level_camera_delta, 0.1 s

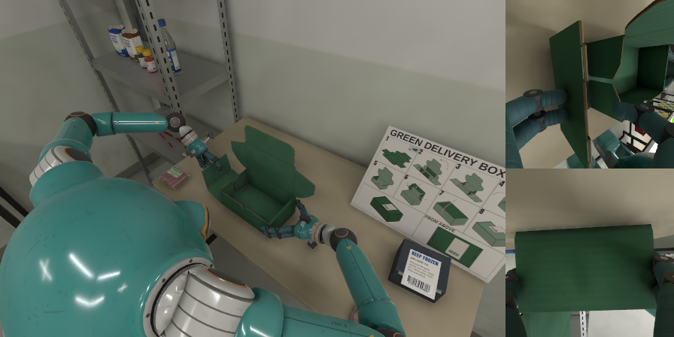R 35 745 530, -69 34 63, -67 0 -74, 126, tips 0 -85 139, 12 72 147, -12 74 145. L -184 702 718, 56 76 -34, 51 -64 -58, 47, tips 0 32 129, 12 -32 131, -12 -31 131. Base. Camera 1573, -5 70 72, 100 7 0

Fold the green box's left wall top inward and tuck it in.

R500501501500501500499t500524509i500475506m500485505 L513485487497501494499t500500500i500502500m500500500 B500500500
